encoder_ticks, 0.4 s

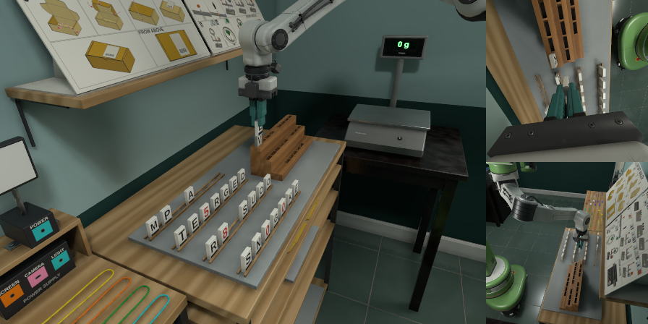R joints 65 101 -115 118 88 -63 -32, 782 -153 209, 0 0 -100, -99 12 0, 9. Torso joints 549. Base. Camera 511 656 520, 33 -83 -46, -94 -35 -4
2783,3194,740,3385,3054,1333,1684,9,549,0,0,2048

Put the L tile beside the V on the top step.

2828,3175,729,3284,3081,1336,1535,0,549,0,0,2048
